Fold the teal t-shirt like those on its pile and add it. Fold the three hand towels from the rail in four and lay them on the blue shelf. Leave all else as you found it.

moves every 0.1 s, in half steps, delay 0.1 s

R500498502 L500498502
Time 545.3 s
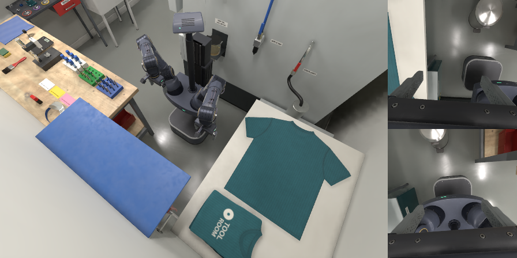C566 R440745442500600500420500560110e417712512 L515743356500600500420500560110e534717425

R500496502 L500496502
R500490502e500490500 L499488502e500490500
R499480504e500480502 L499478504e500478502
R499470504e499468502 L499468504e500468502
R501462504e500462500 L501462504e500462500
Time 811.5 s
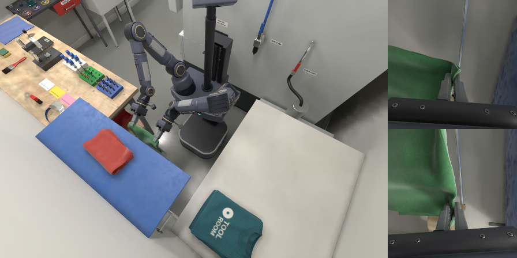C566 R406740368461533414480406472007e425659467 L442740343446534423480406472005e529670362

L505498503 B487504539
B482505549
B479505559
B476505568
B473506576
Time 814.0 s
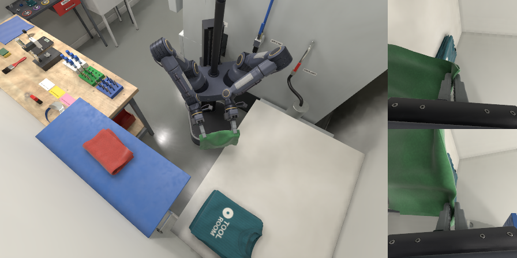C566 R514740348529533410504406466007e462659434 L558739353512534407504406466005e609670426

hold
hold
hold
hold
hold
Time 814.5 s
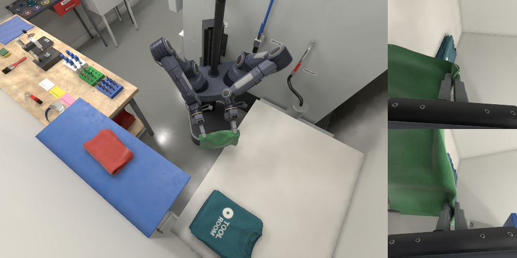C566 R514740348529533410504406466007e462659434 L558739353512534407504406466005e609670426

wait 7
R500498500500502500500 L501498496500502500500
R501498496500506500500 L503498485500506500500
R504498489502512501500 L505498468500512502500
R504498483502518501500 L506500454502518501500
R505498476502524500500 L507500441502524501500
R505500470502528500500 L504500429502530501500
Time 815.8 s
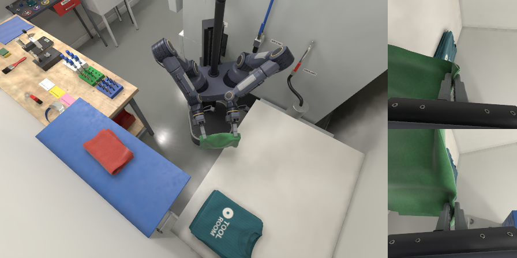C566 R514739345522534409502406465007e465658432 L558740347505535406502406465005e612671426

R507500468502530500500 L505500423502532501500
R509500467504532499500 L502500419504534499500
R509500469504532499500 L500500420504534499500
R511500469504532499500 L500498422504532499500
R509502469504530499500 L499500426504530499500
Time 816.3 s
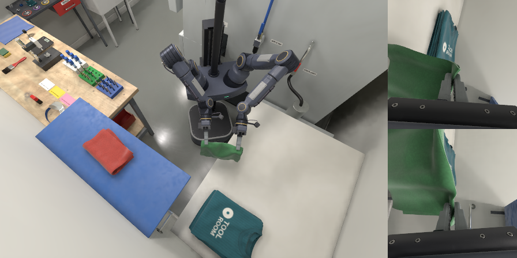C566 R516740336497537407491407464007e476660423 L559740327480538410492407463005e620676424

R509502469504526499500 L496500431501528498500
R510502471504524499500 L495502435501526498500
R510502471502524500500 L494504440504524499500
R508502473502522500500 L493502444504522499500
R506504474503518497500 L492502448501518498500
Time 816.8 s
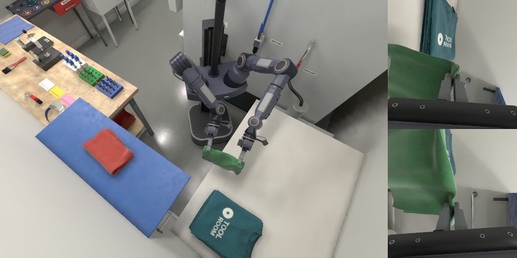C566 R519741328476540412482409464007e487665415 L559741308459541418483409463005e619683418

R504504474503514497500e516524474 L493502454501514498500
R504504474501512498500 L492504459503512497500
R503504477501510498500 L494504464503510497500
R503504479503508497500 L493506469501508498500
R499506480 L496506474501506498500
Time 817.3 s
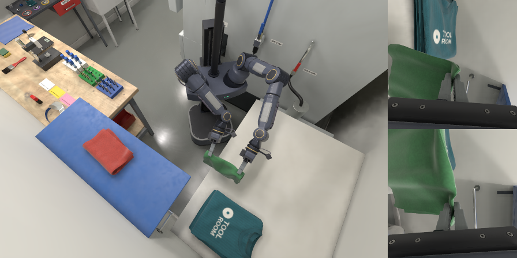C566 R520742321465543417476410464007e492670409 L557742296450544425476410463005e609690410

R497510478501502498500 L495508477
R493516479501500498500 L495516479503500497500
R494524481503500497500 L494526481503500495500
R494530485 L496530484503500495500
R498534490503500497500 L498532490
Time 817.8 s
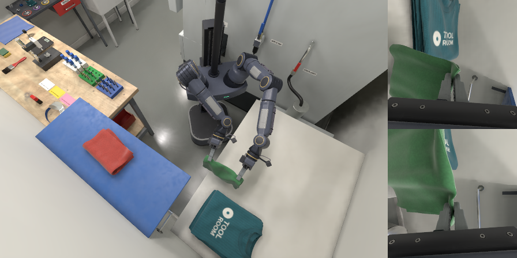C566 R520746315464546419473411462007e493674405 L556746289449547428473412462005e602697405

R502532501503500497500 L502530501503500497500
R507526511503500497500 L509528512503500497500
R519522526503500497500 L519522526503500497500
R528520539503500497500 L528520539503500497500
R534522548503500497500 L532522548505500497500
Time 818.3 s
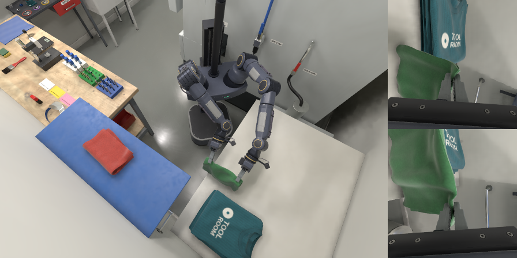C566 R521754315465549420471413459007e494677403 L557754290450550429471413459005e603699404

R534524548503500497500 L534524550505500497500
R531528546505500497500 L531528546
R528530541 L528530541503502497500
R526538539504500499500 L526538539503502497500
R523542536504500499500 L525540537503500497500
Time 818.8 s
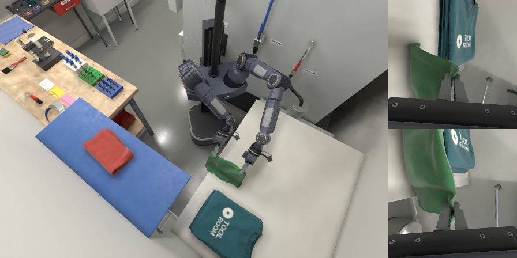C566 R529761327466553422469416456007e499677403 L565761301451553431469415456005e615695409

R523546536503500497500 L523546538503500497500
R523546536e521528483 L523548536503500497500
R523548536503500497500 L523550536503500497500
R522546534 L523546536503500497500
R522542532503500497500 L520542534503500497500
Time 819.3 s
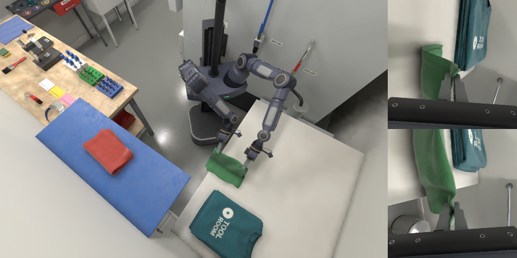C566 R535773336467555423468417454007e505683400 L571773310452556432468417454005e625699411

R520542532 L520540532503500497500
R519542530503500497500 L519542530503500497500
R519540528503500497500 L519540528503500497500
R519540528503500497500 L517542531505500497500
R517536529503500497500 L519536528
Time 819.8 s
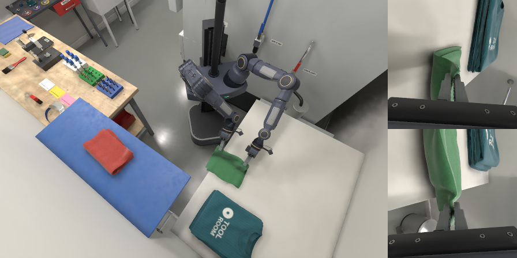C566 R541784343468558425466419452007e512689398 L577784318454559434466419452005e633704414

R517532527503500497500 L517532527503500497500
R517528527503500497500 L516528525503502497500
R514522524503500497500 L514522524503502497500
R511518522503500497500 L514518524503500497500
R510514518 L511514520503498497500
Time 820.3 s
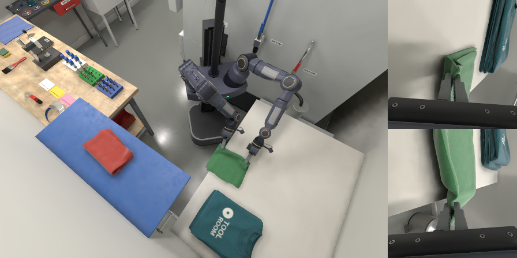C566 R545793350469561427464421450007e517694397 L581793324454562436464421450005e638708416

R510510516501500498500 L508510517503500497500
R508508515503500497500 L508508515
R505506513 L505506513504500499500
R504504509 L504504509
L501500506
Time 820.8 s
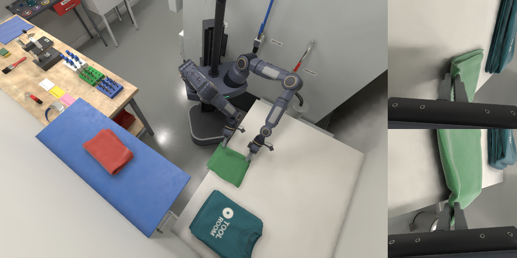C566 R548796353470563428463423448007e519695396 L584796328455564437463423448005e640708417

R499498504
hold
R499498502
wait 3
R499496502500500500506 L499498502500500498510
R499494502500500500514 L499496504500500498516
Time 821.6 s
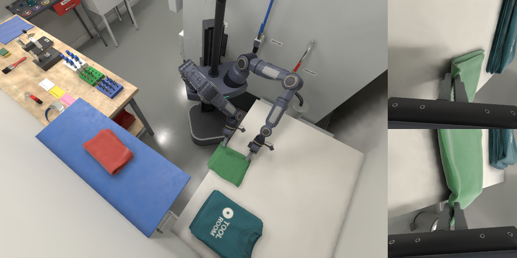C566 R548796354471563428463423448007e519696397 L584796328455564438463423447005e640708417

R501492504 L499492504
R501490506500500500518 L501488506500500500520
R504484509500498500500 L504484509500498500500
R506480515500498500505 L508482517498496500505
R512474526498498500500 L512476524498496500500
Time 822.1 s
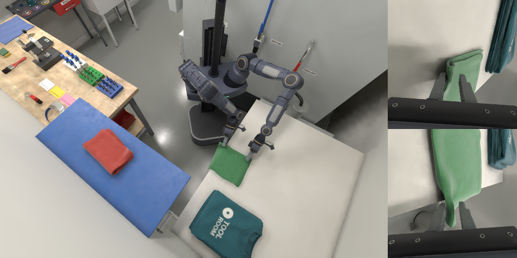C566 R549794355471563428463423447025e519694397 L585794329456564437463423447025e641706419

R516468533498496500504e502484510 L516472531498496500504
R516470533 L514470532500496500500
R508478527498496500503 L507476529502494500503
R498488517496488501500 L494480520504490499500
R488494509494480499504 L485484516505486497504
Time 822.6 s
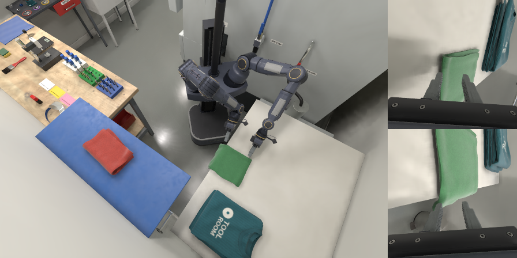C566 R553788362473562427465423447037e520690400 L589788336459564435466423446037e645700425

R472498502492474502500 L476484514507484496500
R463500500492472502503 L471486515509482496503
R456500498492472502500 L465486518509482494500
R452500495492474502503 L463486519508482492503
R447500492492474502500 L462486523509480494500
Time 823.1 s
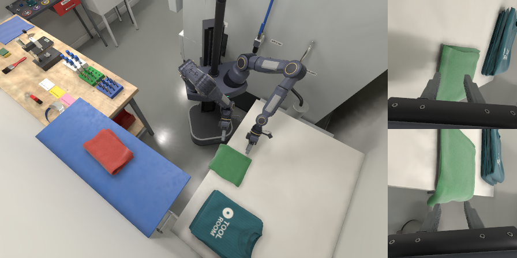C566 R546787362489557419478419446044e514686400 L583784340470569434472428437044e634689423

R446502490492472502504 L462486523507478494504e440466491
R446502488490472500500 L463486525503478495500e455478492
R449502485490472500503 L465486527499478496503
R453502482492472502500e437506486 L467486526495476497500
R459502481492472502503e434508489 L469488526493474497503
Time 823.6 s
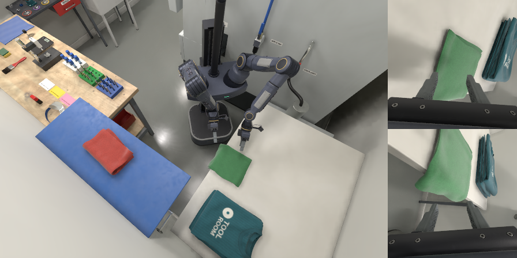C566 R533788359509551414492414449054e502685397 L574781345486573433482432429054e621680421

R464502478492474502500 L469488526489472498500
R469504474490474502503 L469492528486472501503
R472508469492474502500 L466498529482472504500
R472512468492474502503 L462502531479472505503
R469512466492474502500 L454508533476470504500
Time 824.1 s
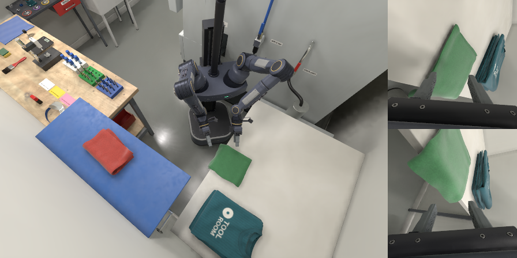C566 R524789352528545415505411454060e487688395 L566779352503566425499425434060e613683416

R470514468492476502503 L452512534476470504503
R469516466492476502500 L449518535475470506500
R474518469492474500500 L452522534475472506500
R474518469492474502500 L454528533477472505500
R477518472492474502504 L458528530477474505504
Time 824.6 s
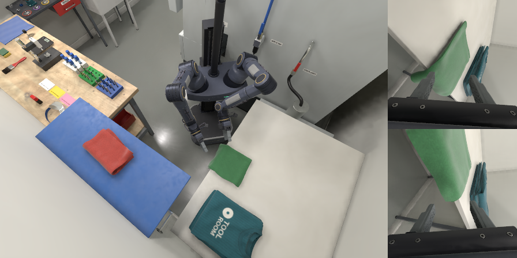C566 R516793343546540421515408463066e475693394 L553783360521550416517413453066e593696405

R482514477492476502500 L467530524479476505500
R486514483494478501500 L474532520480480503500
R490512484494480501500 L477534518484484502500
R492510485494482501500 L479534517488490501500
R495510487494482501500 L481532515492494500500
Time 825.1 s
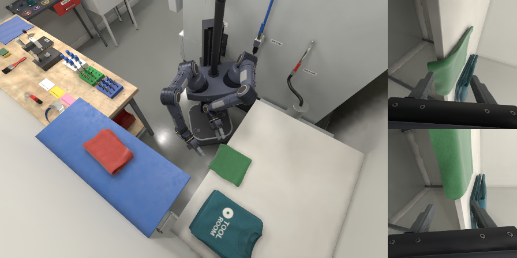C566 R511798337561536429523407472070e468700392 L545791365536535414527408474070e573712401

R498508490496484501500 L482530512494496499500
R500506492496488501500 L484528512496496499500
R503504495496490501500 L488524511e469522507
L492518508498498500500e471508509
R502500500498496500500 L495510503e479502507
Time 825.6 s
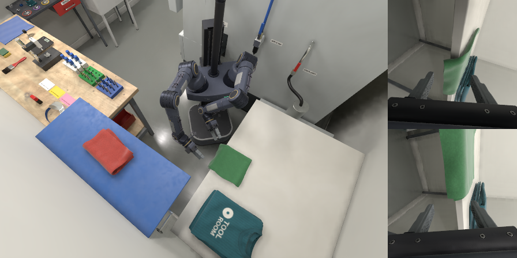C566 R511801334569534436527406479070e467704391 L540799368540531414528406480070e564722402

L497504503500500500500e487498505
R500498500 L500500502
R500498502
hold
hold
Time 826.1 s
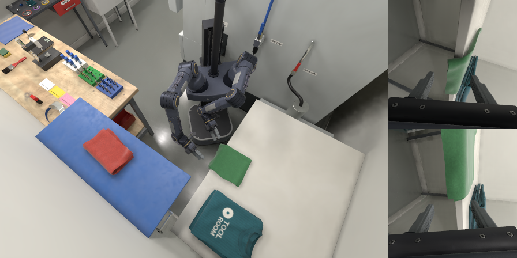C566 R511801333570534437528406480070e467705391 L539801369540530414528406480070e561721403

hold
R504498501 L502498501
hold
R504498501
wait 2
R508500498500500500512 L505500497500500498512
R517502494500500498521 L510504489498500499521
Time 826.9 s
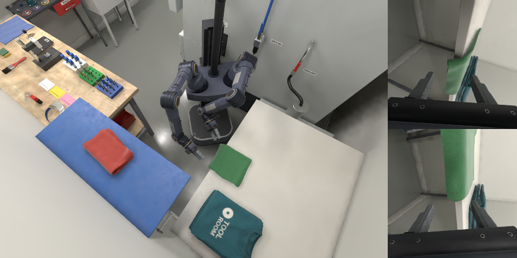C566 R511801333570534437528406480070e467705391 L539801368540530414528406480070e561721403

R527504485497500497500 L514506480497500497500
R534506480495500495526 L518508473497500497524
R538508477495500495500 L521508466497500495500
R542508476497500495500 L522508464497500495500
R541506474497500495500 L522508464497500495500
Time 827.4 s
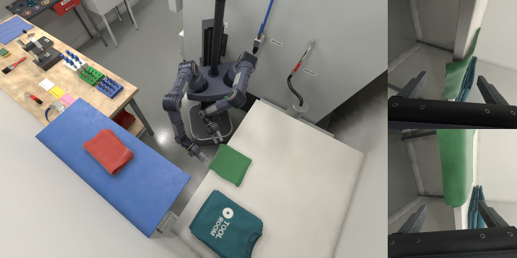C566 R517803329571530437525405483096e470710389 L543803363541527413525405482096e562723402

R541506472497500497500 L522506462495500497500
R542506468497500497500 L524506455495500497500
R545504463497500497500 L528506452497500497500
R545504463497500497500 L527506450499500496500
R541504466497500497497 L526504453497500497497
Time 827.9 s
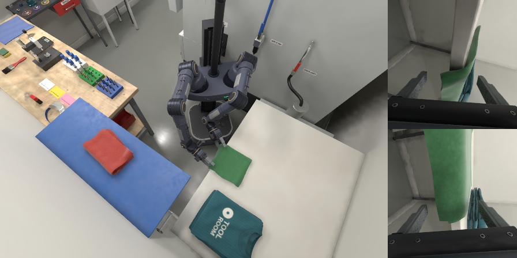C566 R528805321573526436521403485096e476717386 L548805351543523412521403485096e565725401

R532504472497500497500 L522504462497500497500
R524504480497502497495 L516506474497500497500
R516510488 L511510485500500498495
R509514494 L509514494500502500496
R506518499 L506516501
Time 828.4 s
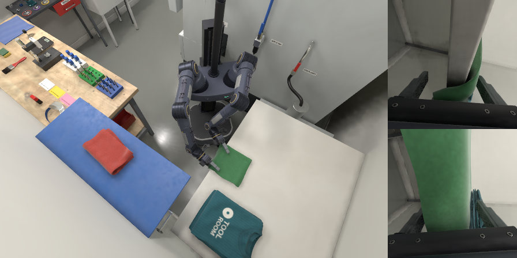C566 R536806314573522435518402487091e481723384 L553807342544520412518403487091e567728400

R504516499500500500496 L504518501
R500512502 L502512501
L500506502500498500496
R496500507 L496502507
R492500510500500502496 L490502511500500500497
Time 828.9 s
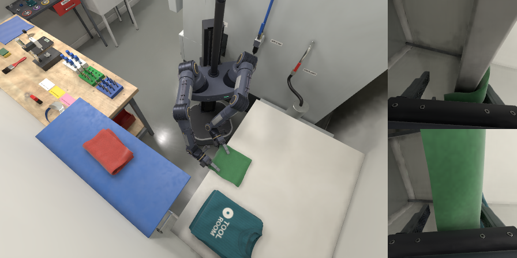C566 R536810313573522435518402487087e481727384 L554810342543520412518403487086e567731400

R488498511 L487500513
R486498511 L487500513502502501497
R489496513 L491498512502500501500
R491494512500500500496 L494496510502500501497
R492488510 L496490509
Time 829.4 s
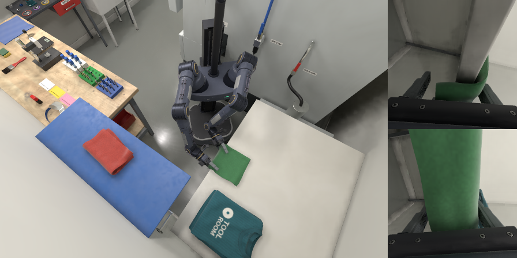C566 R534809315573522435518403487084e480725384 L552809343543519412518402487082e566730401

R494482510500500500495 L498484509500500502496
R494478510 L500480508
R494480510500500500495 L502480508500500500495
R494484510 L500484510
R492488510500500500496 L497488513500500500494
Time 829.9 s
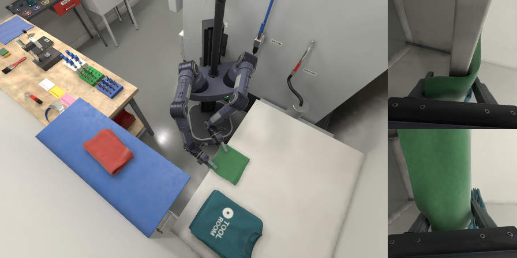C566 R532806317573522435518402487070e478721385 L551806345543520412519403487071e566727401

R490488511 L495490515500500500496
R490488511500498500495 L493488516500500500497
R491488512 L492488518
R491488512500500500495 L492488518500500500492
R491486512 L493488516
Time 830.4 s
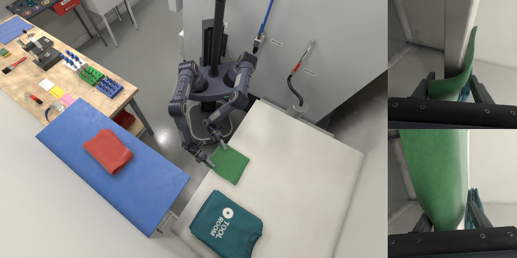C566 R529803319573522436518403487061e476717386 L549803349543520412518403486065e565725401

R491486512498500500495 L495486515498500500484
R493486512 L495486515
R494486510500500500495 L495486514500500500495
R494486508 L496486511
R496488509 L496488511
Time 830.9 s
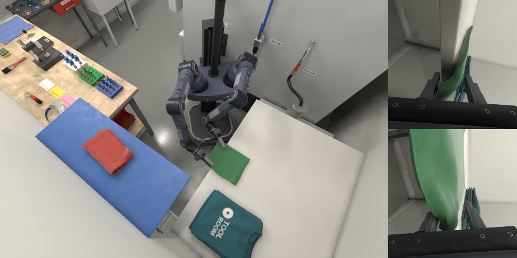C566 R526800322573522435518402487046e474714387 L548800352543520412518403487046e564722402

R496488507 L498488509
R497488505 L498490509
R499492504 L499492506
R501494504500500500497 L501494504500500500497
L502496501500500500497
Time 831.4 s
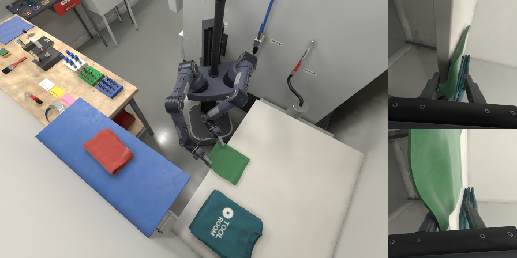C566 R525798323573522435518402487046e473711388 L547798354543520412518403486046e564720402

L502498501500500500497
L500498502498500500497
hold
hold
hold
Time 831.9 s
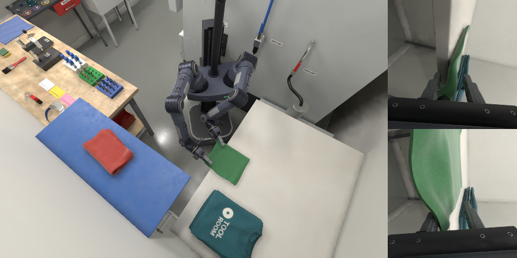C566 R525797323573522435518402487043e473711388 L546797354543520412518403487043e564720402

R501498504500500502485 L503498503500500500485
hold
L502498501
hold
hold
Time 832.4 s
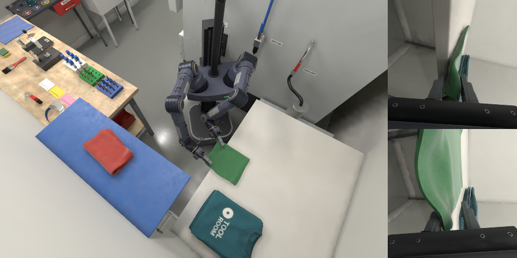C566 R525797323573523435519403487028e473711388 L547797354543520412518403487028e564720402

hold
R502498501498500500486 L500500502500500500486
hold
hold
hold
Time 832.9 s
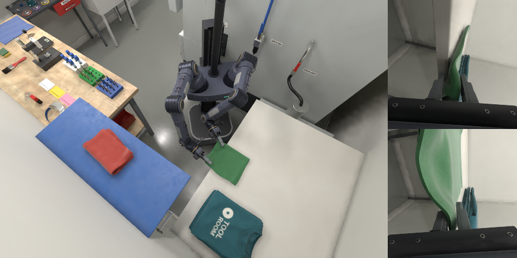C566 R525797323573522435519403487014e473711388 L546798354543520412518403487025e564720402

hold
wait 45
R500500502500500500493 L503500503500500500493
R500502502500500500493 L503502503500500500493
R502502501500500500493 L502502501500500500493
R502502501 L500502502
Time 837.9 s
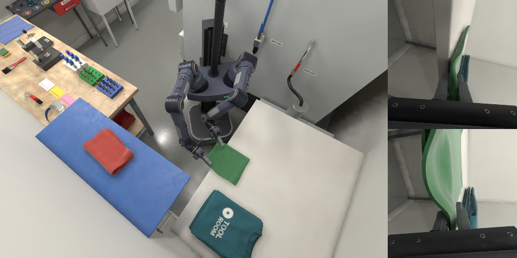C566 R525798323573522435519403487014e473711388 L547798354543520412518403487014e564721402

R502500501500500500494
L500500502500500500495
L502500501500500500495
L502500501500500500495
hold
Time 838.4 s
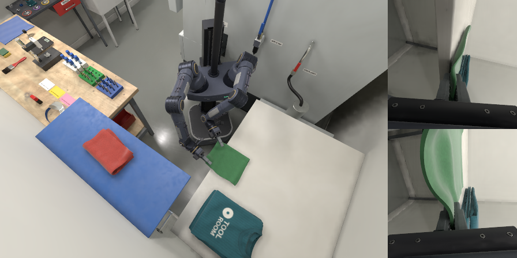C566 R525798323573522435518403487006e473712387 L546798354543520412518403487007e564721402

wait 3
R503494503 L501492504500498502500
R503488503500498500500 L501486504
R505476503500496502500 L501476506500496502500
R504464501500496502500 L501466506500496502500
R507452503503496503500 L499454506501496504500
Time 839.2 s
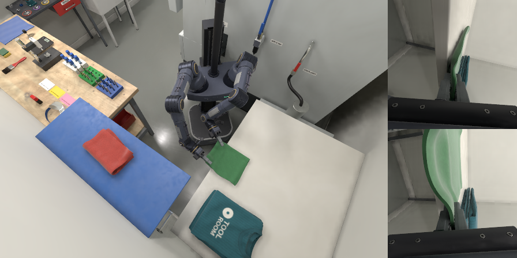C566 R525796323574523436519403487006e473710388 L547796354544521413519403486007e564719402

R507446504503494503500 L502446508501494504500
R507438504503494503500 L502438508503494503500
R505434505503494503500 L502434508503494503500
R507430504501494504500 L502430508501494504500
R508426506501496504500 L502426508501496504500
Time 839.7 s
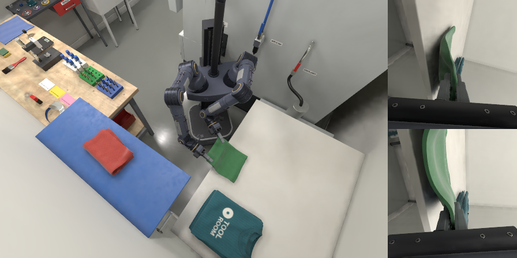C566 R526782324576526440522404486006e474696392 L546782355547524415522404485007e568708403

R506428507501498504500 L504428507503496503500
R505426505501498504500 L504428507503498503500
R505426505503498503500 L504426507501498504500
R505428505503498503500 L503428505501498504500
R503428505 L503428505
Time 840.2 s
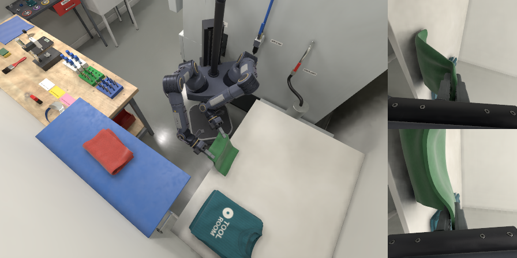C566 R528764325576530443525405485006e474681401 L547764357548527417526405484007e574693407

R503428505 L503428505
R504426507 L503426505
R504426507500500502500 L503426505
R500426508500502502500 L503426505500502502500e532462523
R498428509500506500500 L503428505500506502500
